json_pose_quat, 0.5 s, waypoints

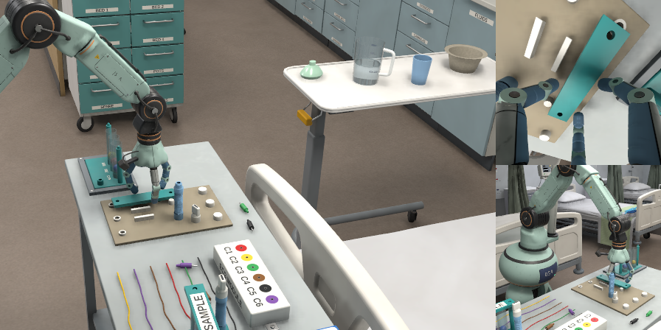R 490 -29 37, 0 0 -100, 16 99 0, 65, tips 0 -40 147, 35 20 147, -35 21 146. Base. Camera -128 -1489 1018, 46 74 -49, 86 -51 5
{"arm": {"position": [0.490, -0.029, 0.037], "rotation": [0.001, 0.080, 0.997, -0.001], "gripper": 0.065, "thumb": [0.000, -0.040, 0.147], "index": [0.035, 0.020, 0.147], "middle": [-0.035, 0.021, 0.146]}, "base": [0.000, 0.000, 0.000]}

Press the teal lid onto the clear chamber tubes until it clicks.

{"arm": {"position": [0.490, -0.028, 0.026], "rotation": [0.002, 0.081, 0.997, -0.001], "gripper": 0.051, "thumb": [0.000, -0.034, 0.147], "index": [0.029, 0.017, 0.146], "middle": [-0.030, 0.017, 0.146]}}
